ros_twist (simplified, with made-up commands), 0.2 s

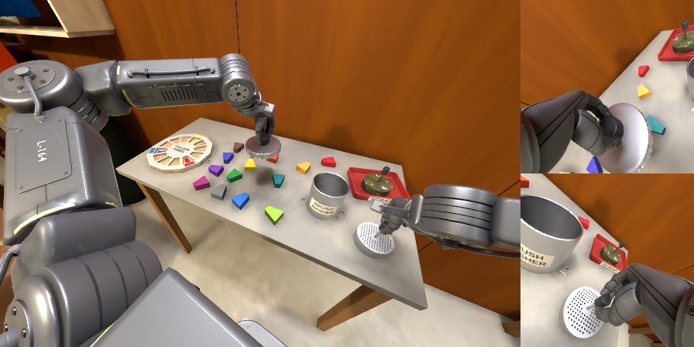R 476 -94 89, 0 0 -100, 100 0 0, 18, tips 13 22 104, 17 53 105, 3 53 105, -11 51 103, -23 57 92. L 518 277 192, 0 1 -100, -100 -1 0, 33, tips 12 -17 104, 18 -62 105, 3 -63 106, -10 -55 102, -23 -57 92. Base. Camera 124 45 466, 62 39 -68, 53 -85 0

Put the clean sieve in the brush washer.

right_twist: {linear: {x: 0.000, y: 0.000, z: 0.000}, angular: {x: 0.00, y: 0.00, z: 0.00}}
right_gripper: {position: 0.010}
right_thumb: {thumb_x: 0.000, thumb_y: 0.015, thumb_z: 0.000}
right_index: {index_x: 0.000, index_y: -0.013, index_z: 0.000}
right_middle: {middle_x: 0.000, middle_y: -0.020, middle_z: 0.000}
right_ring: {ring_x: 0.000, ring_y: -0.018, ring_z: 0.000}
right_little: {little_x: 0.000, little_y: -0.018, little_z: 0.000}
left_twist: {linear: {x: 0.000, y: 0.000, z: 0.000}, angular: {x: 0.00, y: 0.00, z: 0.00}}
left_gripper: {position: 0.018}
left_thumb: {thumb_x: 0.000, thumb_y: 0.000, thumb_z: 0.000}
left_index: {index_x: 0.000, index_y: 0.000, index_z: 0.000}
left_middle: {middle_x: 0.000, middle_y: 0.000, middle_z: 0.000}
left_ring: {ring_x: 0.000, ring_y: 0.000, ring_z: 0.000}
left_little: {little_x: 0.000, little_y: 0.000, little_z: 0.000}
cmd_vel: {linear: {x: 0.000, y: 0.000}, angular: {z: 0.00}}
